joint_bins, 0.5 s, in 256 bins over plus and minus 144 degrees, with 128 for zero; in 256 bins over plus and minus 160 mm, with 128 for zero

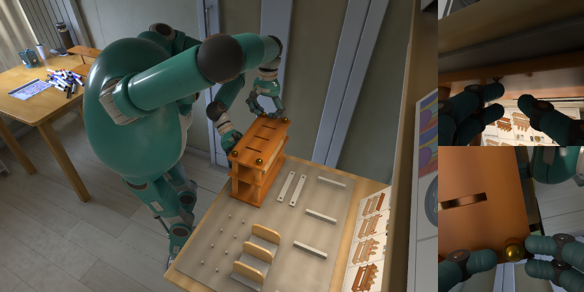R joints 124 50 -103 104 -63 69 105, 418 -71 189, 1 1 -100, -81 59 0, 23, tips 0 -21 129, 12 20 130, -12 19 130. L joints 74 20 -84 114 -164 62 160, 361 -184 43, 47 -64 -61, 80 60 0, 12, tips 0 15 145, 12 -15 146, -12 -14 147. Torso joints 483. Base. Camera 323 -867 753, -6 75 -66, 100 4 -5

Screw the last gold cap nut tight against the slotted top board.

126 129 131 128 126 130 109 47 128 128 128 128 128 128 128 128 128 128 128 128 128 128 128 128 33 128 128 128 128 128 128 128 128 128 128 128 128 128
